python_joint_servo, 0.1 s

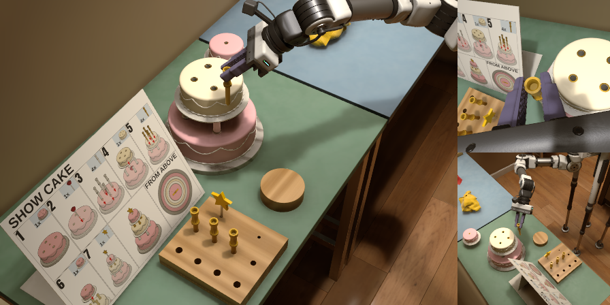R joints 15 96 -73 100 -107 65 36, 739 421 310, 43 61 -66, 81 -59 -2, 18. Torso joints 609. Base. Camera -121 974 1199, 56 -36 -75, -55 -84 -1
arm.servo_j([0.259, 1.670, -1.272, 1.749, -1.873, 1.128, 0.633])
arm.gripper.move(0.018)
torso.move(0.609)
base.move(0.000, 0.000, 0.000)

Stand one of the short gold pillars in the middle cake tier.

arm.servo_j([0.253, 1.684, -1.272, 1.594, -1.867, 1.120, 0.570])
arm.gripper.move(0.013)
